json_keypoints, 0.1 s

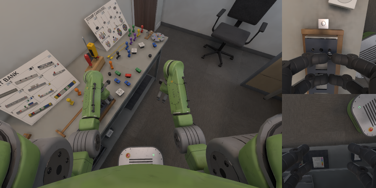R 467 -160 125, 0 0 -100, -84 54 0, 64, tips 18 -40 147, 18 40 146, -18 40 146, -18 -40 146. L 461 231 70, 0 0 -100, -50 -87 0, 3, tips 18 10 131, 18 -9 131, -18 -7 130, -18 6 130. Base. Camera 99 -1 799, 49 -1 -87, -2 -100 0
{"right": {"points": [466.7, -159.8, 245.1, 502.2, -182.3, 125.1, 431.3, -137.0, 125.1], "thumb": [18.4, -40.4, 146.8], "index": [18.4, 39.8, 146.4], "middle": [-18.4, 39.9, 146.4], "ring": [-18.4, -40.1, 146.4]}, "left": {"points": [461.3, 231.2, 189.9, 455.0, 221.5, 70.0, 466.4, 241.3, 69.9], "thumb": [18.3, 10.3, 131.2], "index": [18.4, -8.5, 131.0], "middle": [-18.4, -6.8, 129.9], "ring": [-18.4, 6.3, 129.9]}, "base": [0.0, 0.0, 0.000]}

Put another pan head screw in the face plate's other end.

{"right": {"points": [466.5, -159.7, 245.1, 501.9, -182.3, 125.1, 431.2, -137.1, 125.1], "thumb": [18.4, -40.3, 146.8], "index": [18.4, 40.2, 146.3], "middle": [-18.4, 40.2, 146.3], "ring": [-18.4, -40.4, 146.4]}, "left": {"points": [460.0, 230.7, 185.4, 455.1, 222.1, 65.4, 465.0, 239.5, 65.5], "thumb": [18.3, 7.9, 129.3], "index": [18.4, -3.9, 128.6], "middle": [-18.4, -5.0, 128.8], "ring": [-18.4, 3.7, 128.6]}, "base": [0.1, 0.0, 0.000]}
